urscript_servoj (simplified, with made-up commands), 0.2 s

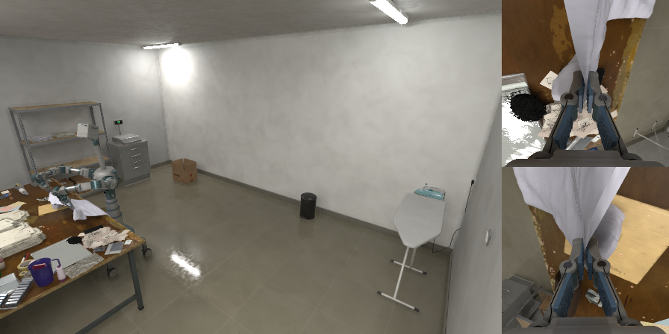R joints 112 55 -100 91 -66 111 -52, 451 -338 998, -38 1 -93, 93 0 -38, 2. L joints 126 43 -118 93 126 -98 -46, 452 250 1007, -37 0 -93, -93 0 37, 2. Torso joints 290. Base. Camera 1142 2916 2205, -74 -58 -34, -61 79 0
right: servoj([1.9573, 0.9641, -1.7439, 1.5800, -1.1600, 1.9409, -0.9115])
right: rq_move(249)
left: servoj([2.1969, 0.7473, -2.0682, 1.6273, 2.2068, -1.7181, -0.8110])
left: rq_move(249)
set_torso([0.290])
set_base([0.000, 0.000, 0.0000])

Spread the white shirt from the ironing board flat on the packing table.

right: servoj([2.0521, 0.9501, -1.8858, 1.4557, -1.1620, 1.9334, -1.0521])
left: servoj([2.1769, 0.6371, -2.0508, 1.5390, 2.2462, -1.7093, -0.7965])
left: rq_move(248)
set_base([0.000, 0.000, 0.0001])
